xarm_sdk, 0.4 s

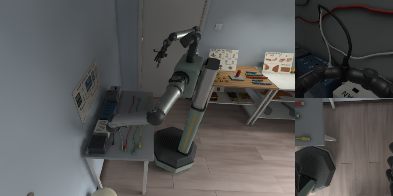R 411 -275 310, 30 13 -95, 43 -90 1, 126, tips 0 -75 145, 23 74 147, 0 74 147, -23 74 147. L 431 471 79, 24 -66 -71, -17 69 -70, 4, tips 0 12 128, 23 -78 145, 0 -9 130, -23 -78 145. Base. Camera -70 1124 1016, 29 -72 -63, -91 -41 5
right.set_servo_cartesian([411.1, -274.7, 310.0, 179.7, -19.0, 25.3])
right.set_gripper_position(850)
right.move_thumb(0.0, -75.3, 145.1)
right.move_index(23.0, 73.6, 146.7)
right.move_middle(0.0, 73.6, 146.7)
right.move_ring(-23.0, 73.6, 146.7)
left.set_servo_cartesian([430.9, 471.2, 78.7, -135.3, 3.2, -163.0])
left.set_gripper_position(25)
left.move_thumb(0.0, 12.2, 127.9)
left.move_index(23.0, -78.3, 145.1)
left.move_middle(0.0, -9.2, 130.2)
left.move_ring(-23.0, -78.0, 144.9)
base.move(0.0, 0.0, 0.0)

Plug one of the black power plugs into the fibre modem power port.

right.set_servo_cartesian([411.3, -274.7, 309.9, 179.7, -19.0, 25.3])
left.set_servo_cartesian([438.3, 519.7, 47.9, -133.7, 1.3, -157.1])
left.set_gripper_position(0)
left.move_thumb(0.0, -6.3, 114.5)
left.move_index(23.0, -78.6, 145.0)
left.move_middle(0.0, 20.2, 104.7)
left.move_ring(-23.0, -78.5, 144.7)
